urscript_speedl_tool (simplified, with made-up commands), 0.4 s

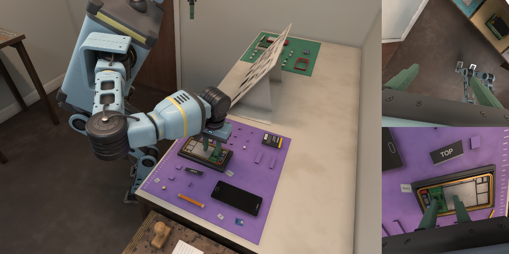R 73 650 590, 1 100 0, -89 0 45, 33. L 6 480 1451, 0 100 0, 1 0 -100, 110. Base. Camera 689, 0 68 74, 100 0 0

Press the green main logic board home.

right: speedl(in_tool([0.001, 0.008, 0.050, 0.00, 0.00, 0.00]), a=5)
right: rq_move(179)
left: speedl(in_tool([0.000, 0.000, 0.000, 0.00, 0.00, 0.00]), a=5)
left: rq_move(0)
set_base([0.000, 0.000, 0.000])
